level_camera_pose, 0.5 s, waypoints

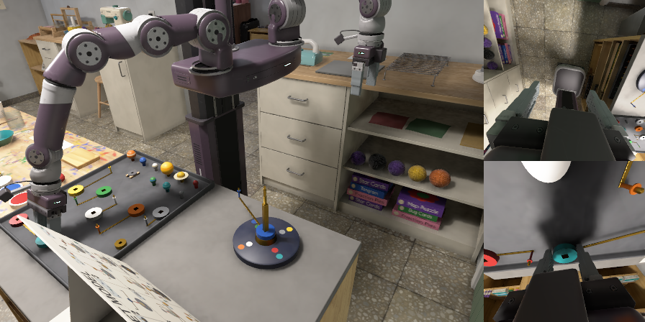R -548 585 644, -17 95 -27, 85 0 -53, 47. L 351 338 970, 0 100 0, -67 0 -74, 94. Base. Camera 621, -3 51 86, 100 6 0
R363646411483595473585500447047 L588585492500600500433500426094 B500500500

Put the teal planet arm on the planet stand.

R390632408512595470593500536037 L588585493500600500433500426094
